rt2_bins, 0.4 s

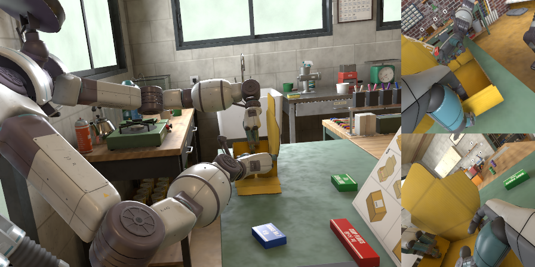R 784 33 883, 24 93 -26, 96 -26 -5, 18, tips 29 29 133, 29 82 134, 9 54 92. L 844 233 867, 1 -1 -100, 25 97 0, 8, tips 22 -41 152, 23 -83 154, 9 -55 85. Base. Camera 388 -1119 1280, 17 96 -23, 98 -20 -9

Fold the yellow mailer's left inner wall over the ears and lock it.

0 128 128 128 128 128 128 210 128 128 128 128 128 128 128 128 128 128 128 118 128 129 128 245 128 128 128 128 128 128 128 128 128 128 128 128
